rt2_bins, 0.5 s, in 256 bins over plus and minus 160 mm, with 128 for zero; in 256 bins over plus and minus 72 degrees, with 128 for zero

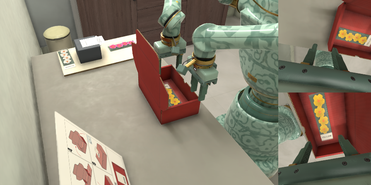R 582 -35 123, 1 0 -100, 100 -3 1, 72. L 563 147 139, 0 0 -100, -1 -100 1, 40. Base. Camera 965 678 703, -26 -71 -66, -93 36 -3

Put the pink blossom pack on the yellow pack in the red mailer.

0 122 22 137 128 128 85 89 128 128 128 128 128 128 162 128 128 128
